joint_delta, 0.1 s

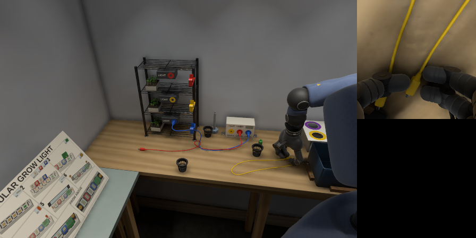R joints 131 59 -137 131 -75 2 150, 569 -418 4, 6 -14 -99, 99 10 4, 14, tips 0 -20 159, 15 17 159, -15 16 160. Torso joints 577. Base. Camera -54 334 820, 79 -27 -55, -35 -94 -5

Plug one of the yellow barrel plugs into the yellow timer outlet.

R499499499500500499500493t500504500i500497501m500495500 B500500500
